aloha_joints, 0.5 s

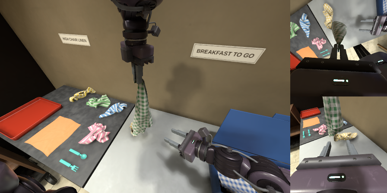R joints 88 80 -119 143 -2 -9 68, 390 -52 250, 48 78 -40, 85 -52 0, 51. L joints 162 12 -134 91 -76 69 110, 444 110 503, 0 0 -100, -62 -79 0, 8. Torso joints 768. Base. Head 12 40. Camera 138 17 688, 75 16 -65, 21 -98 0
[2.833, 0.202, -2.344, 1.586, -1.324, 1.199, 1.923, 0.07, 1.542, 1.404, -2.079, 2.494, -0.042, -0.165, 1.179, 0.46, 0.768, 0.000, 0.000, 0.000, 0.211, 0.699]

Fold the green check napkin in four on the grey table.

[2.797, 0.155, -2.374, 1.507, -1.324, 1.218, 2.177, 0.04, 1.464, 1.351, -2.105, 2.510, 0.150, -0.304, 1.114, 0.46, 0.767, 0.000, 0.000, 0.000, 0.212, 0.702]
